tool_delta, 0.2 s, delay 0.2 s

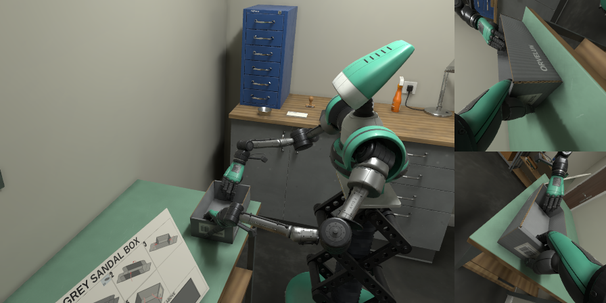R 45 895 1455, -16 99 3, -31 -2 -95, 17, tips 16 45 124, 20 76 125, 4 77 124, -13 77 121, -27 75 109. L -55 902 1164, -59 81 3, -11 -5 -99, 4, tips 12 -48 124, 21 -65 124, 5 -68 124, -12 -69 121, -27 -69 109. Base. Camera 926, 1 43 90, 100 -2 0

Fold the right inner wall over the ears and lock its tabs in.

R498498502499499500484t502530484i500483496m500492499r501495499l499500500 L506502507500500500496t508467483i499515495m500507497r500505499l500503500 B500500500
